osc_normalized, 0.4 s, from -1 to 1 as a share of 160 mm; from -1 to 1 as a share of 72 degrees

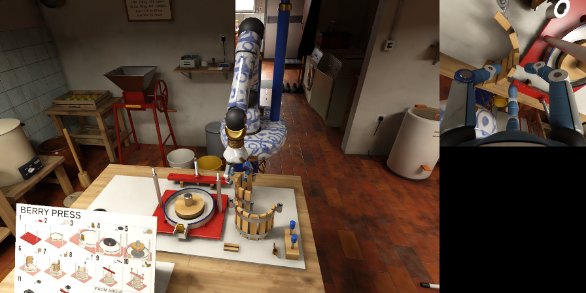R 430 -16 944, 0 0 -100, -1 -100 0, 47, tips 0 -31 147, 27 16 147, -28 16 146. Base. Camera 1187 55 1545, -84 -14 -52, -15 99 -3

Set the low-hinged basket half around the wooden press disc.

[0.002, -0.005, -0.109, -0.001, 0.003, -0.004, 0.53, 0.000, 0.025, 0.000, -0.021, -0.012, 0.000, 0.016, -0.009, 0.000, 0.000, 0.000, 0.000]
